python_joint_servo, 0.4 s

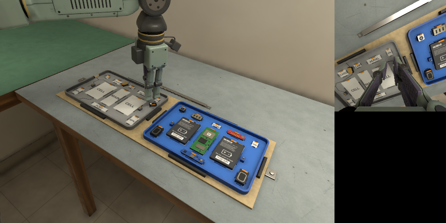R joints -48 103 84 105 76 92 -13, 710 -45 43, 0 0 -100, -69 -72 0, 16. Torso joints 587. Camera 219 -205 381, 77 16 -62, 26 -96 7
arm.servo_j([-0.844, 1.793, 1.464, 1.824, 1.331, 1.612, -0.229])
arm.gripper.move(0.016)
torso.move(0.587)

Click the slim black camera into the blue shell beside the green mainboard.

arm.servo_j([-0.848, 1.864, 1.511, 1.828, 1.270, 1.556, -0.957])
